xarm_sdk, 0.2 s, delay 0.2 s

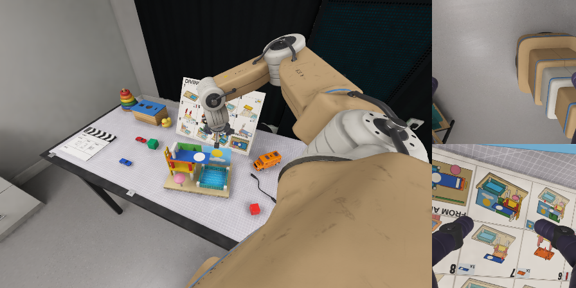R 418 -495 888, 33 -47 -82, 83 56 1, 59, tips 0 -38 146, 0 38 146. L 404 355 1135, 0 0 -100, 0 -100 0, 126, tips 0 75 146, 0 -74 147. Base. Head -50 45. Camera 72 -63 1374, 45 -54 -71, -77 -64 0
right.set_servo_cartesian([418.0, -494.9, 888.1, 179.6, 34.9, 124.1])
right.set_gripper_position(396)
right.move_thumb(0.0, -37.8, 146.1)
right.move_index(0.0, 37.5, 146.4)
left.set_servo_cartesian([404.2, 355.5, 1135.2, -180.0, 0.1, 0.0])
left.set_gripper_position(850)
left.move_thumb(0.0, 74.6, 146.0)
left.move_index(0.0, -74.0, 146.6)
base.move(0.0, 0.0, 0.0)
head.move(-49.9, 44.9)

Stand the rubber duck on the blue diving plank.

right.set_servo_cartesian([417.1, -494.5, 888.5, 179.6, 34.9, 124.1])
right.set_gripper_position(397)
right.move_thumb(0.0, -38.0, 145.8)
right.move_index(0.0, 37.6, 146.3)
left.set_servo_cartesian([403.6, 355.5, 1135.4, -180.0, 0.2, 0.0])
base.move(75.8, 1.7, 3.4)
head.move(-49.8, 44.9)
